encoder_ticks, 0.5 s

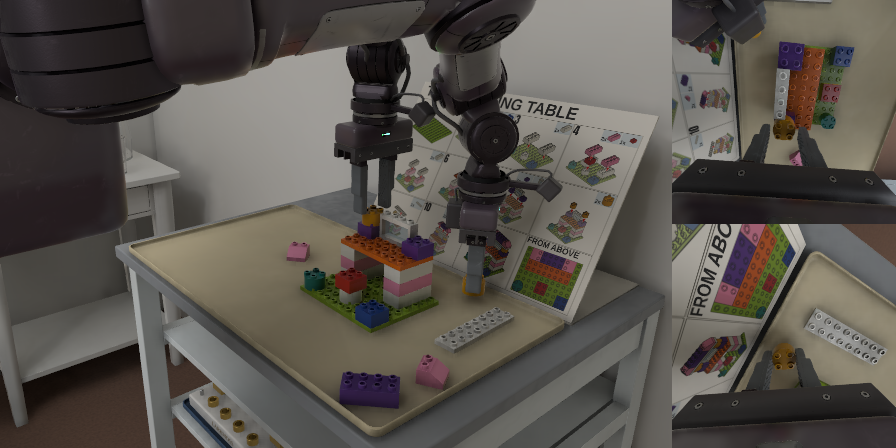R joints 97 9 -126 58 -63 23 17, 610 -122 37, 0 0 -100, -83 -56 0, 30. L joints 107 7 -117 75 -70 23 66, 546 26 126, 0 0 -100, -100 3 0, 37. Torso joints 685. Base. Camera -60 -610 422, 60 72 -35, 77 -64 0
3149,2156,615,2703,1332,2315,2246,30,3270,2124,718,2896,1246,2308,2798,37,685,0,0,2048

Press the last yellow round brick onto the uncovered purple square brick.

3264,2214,711,2855,1218,2304,2476,0,3332,2310,609,3113,1348,2263,2370,37,684,0,0,2048
